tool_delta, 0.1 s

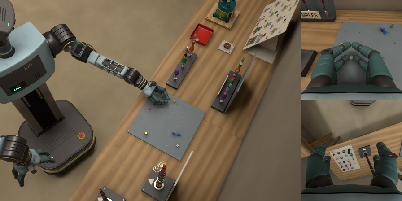R -374 1107 292, 0 100 0, 75 0 66, 112, tips 19 -66 131, 19 66 131, -19 66 131, -19 -66 131. L 141 1423 750, 82 37 -43, -47 0 -88, 0, tips 19 7 131, 19 -10 131, -19 -14 132, -19 12 132. Base. Camera 2239, 4 88 46, 100 -5 0

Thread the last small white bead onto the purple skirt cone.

R500500500 L502499499t500498500i500505500m500501499r500499499 B500500500
